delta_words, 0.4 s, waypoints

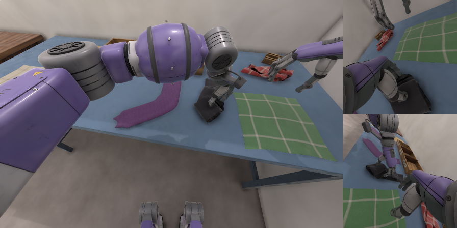R 359 231 290, 0 100 0, -75 0 66, 62, tips 15 9 124, 21 86 125, 4 86 125, -13 86 121. L 177 331 302, -10 99 -7, -81 -12 -57, 48, tips 14 -15 124, 21 -79 125, 4 -79 125, -13 -79 122. Base. Head 0 54. Camera 373, 0 81 59, 100 0 0

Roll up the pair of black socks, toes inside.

R right 0 close 1t500500500i499500500m500500500r500501500 L right 2 up 16 away 1 tipaway 3 tipright 5 open 3t501501500i500499500m500498500r500499500 B500500500 E500500
